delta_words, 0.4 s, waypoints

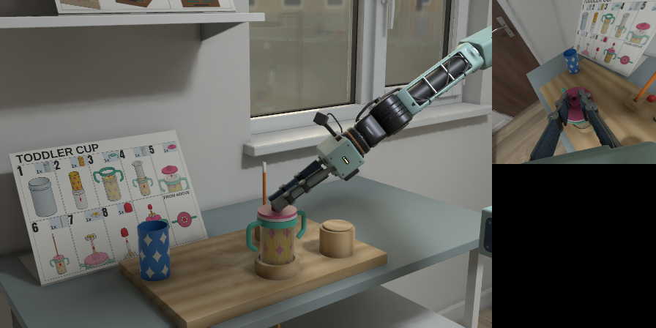R 66 376 1134, -80 60 -7, -10 -1 100, 23. Camera 1362, 0 25 97, 100 2 0

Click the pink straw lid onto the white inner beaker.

R right 1 up 9 near 1 cw 1 tipright 1 close 7
